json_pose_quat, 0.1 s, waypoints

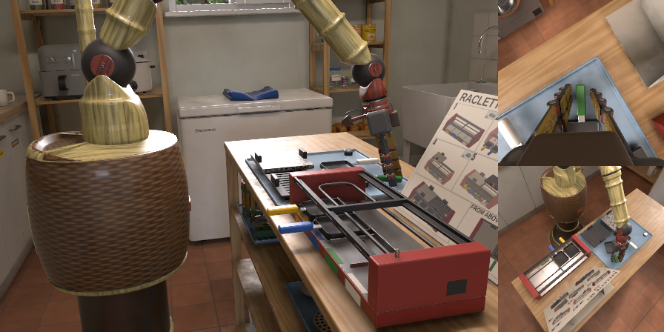R 717 -153 32, 21 -13 -97, -51 -86 1, 40. Camera 112 -1204 408, 20 94 -28, 97 -22 -4
{"arm": {"position": [0.717, -0.153, 0.032], "rotation": [0.035, 0.957, -0.264, 0.118], "gripper": 0.040}}

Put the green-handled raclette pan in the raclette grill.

{"arm": {"position": [0.719, -0.155, 0.031], "rotation": [0.034, 0.958, -0.257, 0.125]}}
